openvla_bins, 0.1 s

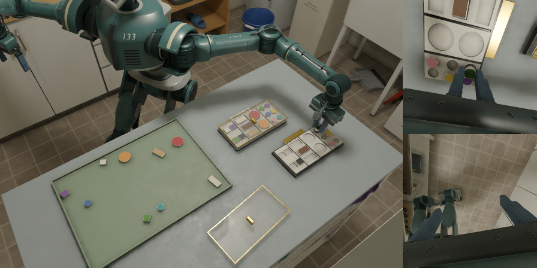R -710 -270 1199, 0 61 79, -88 -37 28, 110. L 433 -28 1165, 0 60 80, -56 -66 50, 21. Base. Camera 958, 0 -61 -79

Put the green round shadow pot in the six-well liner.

128 128 128 128 128 128 255 128 129 129 128 128 128 28 128 128 128
